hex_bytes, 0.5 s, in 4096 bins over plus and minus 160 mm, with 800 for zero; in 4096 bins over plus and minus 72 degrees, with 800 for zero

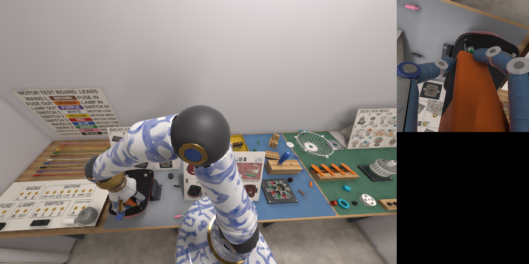R -269 583 190, 0 100 1, -98 -1 20, 35, tips 0 -20 144, 29 7 145, -22 16 144. Base. Head -15 45. Camera 1612, 0 71 71, 100 0 0

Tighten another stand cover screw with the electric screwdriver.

7F68047AD8018047A7DBB800800800800800800800800800800800800800800
